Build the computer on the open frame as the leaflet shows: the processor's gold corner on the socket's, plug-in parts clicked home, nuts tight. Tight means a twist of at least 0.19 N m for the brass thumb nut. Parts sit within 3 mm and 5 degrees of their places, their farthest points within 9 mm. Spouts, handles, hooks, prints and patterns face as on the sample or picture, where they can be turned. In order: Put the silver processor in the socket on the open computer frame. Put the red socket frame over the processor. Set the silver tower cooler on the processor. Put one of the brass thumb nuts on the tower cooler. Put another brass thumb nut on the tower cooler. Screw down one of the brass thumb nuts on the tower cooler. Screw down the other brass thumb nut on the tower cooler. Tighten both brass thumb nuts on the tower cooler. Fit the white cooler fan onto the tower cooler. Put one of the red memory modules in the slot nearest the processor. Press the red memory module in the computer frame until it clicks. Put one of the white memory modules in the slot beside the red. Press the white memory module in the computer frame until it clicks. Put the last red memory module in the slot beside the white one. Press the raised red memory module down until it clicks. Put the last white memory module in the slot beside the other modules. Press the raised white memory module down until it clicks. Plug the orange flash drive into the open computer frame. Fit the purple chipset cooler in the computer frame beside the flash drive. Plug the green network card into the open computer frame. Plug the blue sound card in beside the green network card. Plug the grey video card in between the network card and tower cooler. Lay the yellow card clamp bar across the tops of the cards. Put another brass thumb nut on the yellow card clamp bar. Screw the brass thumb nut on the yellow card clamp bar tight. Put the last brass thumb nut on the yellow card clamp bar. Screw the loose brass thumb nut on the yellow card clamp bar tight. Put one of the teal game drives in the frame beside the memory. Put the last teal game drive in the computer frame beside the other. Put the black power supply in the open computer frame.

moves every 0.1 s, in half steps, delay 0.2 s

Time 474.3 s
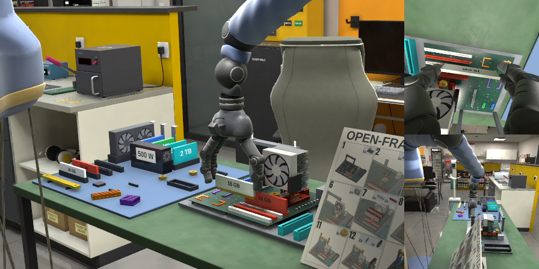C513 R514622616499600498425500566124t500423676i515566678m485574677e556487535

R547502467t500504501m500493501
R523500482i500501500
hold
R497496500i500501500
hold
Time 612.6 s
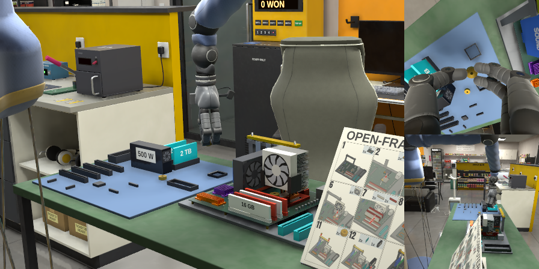C513 R500616698500600501527501404012t500480658i515514660m485515661e542472614

R549442471499460502500
R558450468499460502500
R568460468498460499500e521492444
R575474468498460499500e521510444
R577488472498464499500
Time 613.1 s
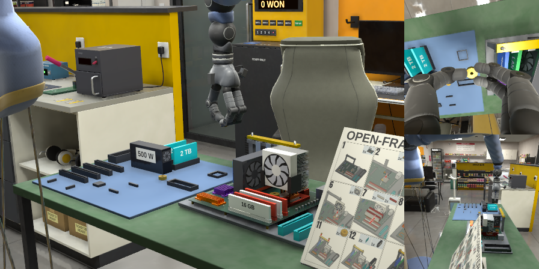C513 R512603692499600501556501417012t500480658i515514660m485515661e547465603

R560508479500472500500
R535524486501480498500
R513520492
hold
hold
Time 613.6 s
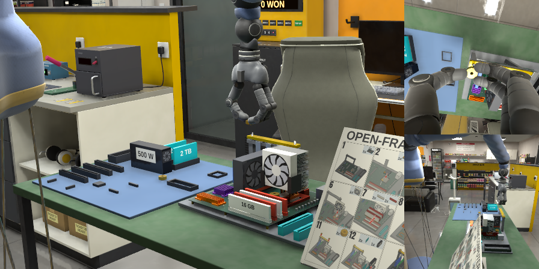C513 R529603685499600500578501438012t500480658i515514660m485515661e551467592

R497496498
hold
R498506499
R497512498498500499500
R497512498
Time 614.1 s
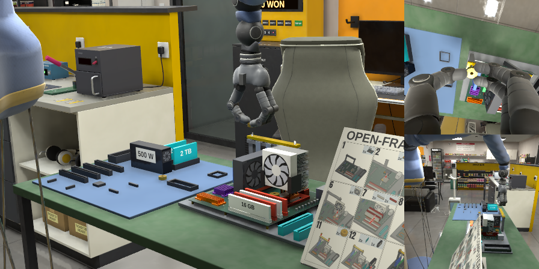C513 R529604685500600500578500438011t500480658i515514660m485515661e551468591

R496508499
R496508499
R497506498t500504499m500493496
R498506499
R498506499
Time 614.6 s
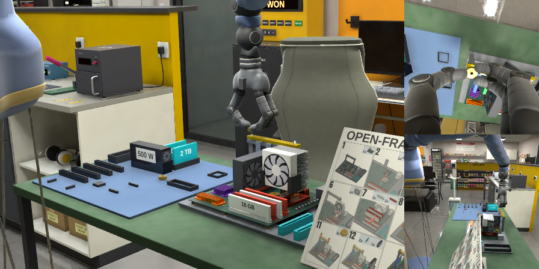C513 R529607685500600499578499438012t500480658i515514660m485515661e550469593

hold
hold
hold
hold
R496500499500526500500t500510495i500492496m500489494
R497500500500556500500t500517490i500486492m500483489e502514497
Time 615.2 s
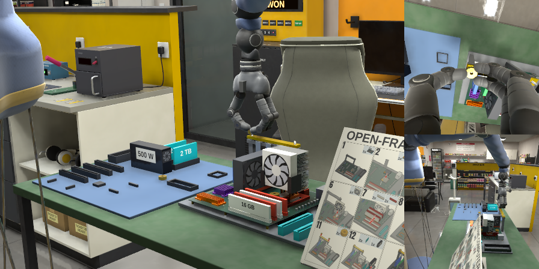C513 R529609685500600500578499438012t500480659i515514660m485515661e550470593

R496500499500580500500t500522486i500481489m500479486
R496500499501594498500
R496500499501602498500t500523486m500478486e504522495
R496500499500602500500i500480489
R497500500500602500500
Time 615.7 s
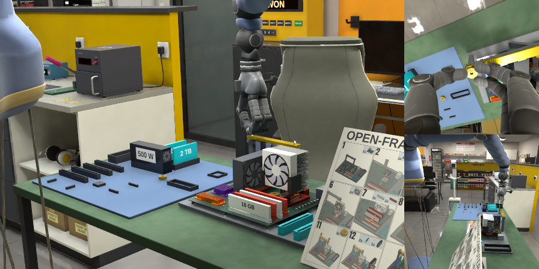C513 R529609685501600500528500404011t500481659i515514660m485515661e551473592

R496502499501604498500e503524492
R496502499501602498500
R496500499500602500500
R496502502500602500500
R496502502501604498500
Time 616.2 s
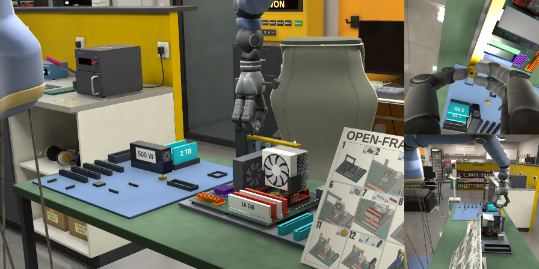C513 R529609685500600500441500419011t500481659i515514661m485515661e552477590

R496502502501602498500e500514500
R496502502501602498500
R496502502500602500500
R496502502500604500500e500518493
R496500502501602498500
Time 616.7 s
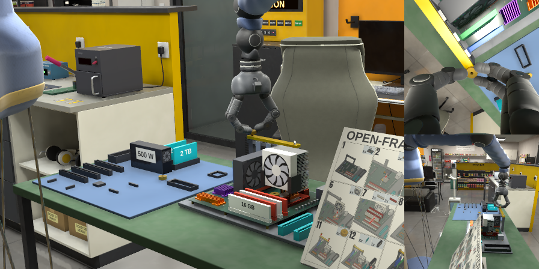C513 R529609685500600499400500509011t500481659i515514661m485515661e552483588

R496502502501602498500
R498500503501602498500e500518500
R498500503500604500500
R498500503500604500500
R498502503500602500500e500514497
